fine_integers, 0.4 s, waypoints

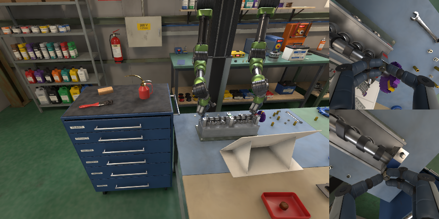R 484 -266 154, 0 1 -100, 62 -78 0, 4, tips 0 -10 129, 12 13 130, -12 9 131. L 486 106 153, 0 1 -100, -53 85 1, 7, tips 0 12 131, 12 -11 131, -12 -12 131. Base. Camera 1371 -577 802, -83 4 -56, 6 100 -2
48435,-26555,15361,-29589,-10377,-112,446,0,-1038,12933,1152,1314,12995,-1152,924,13088,48607,10634,15306,-8730,30158,108,695,0,1238,13058,1151,-1149,13121,-1152,-1185,13087,0,0,0

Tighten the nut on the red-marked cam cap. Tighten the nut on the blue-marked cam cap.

48537,-26387,15396,-31369,-2412,-65,0,0,-440,12572,1152,845,12821,-1151,322,12773,48784,10764,15387,-451,31433,-131,0,0,395,12498,1152,-531,12779,-1152,-673,12752,10,7,3
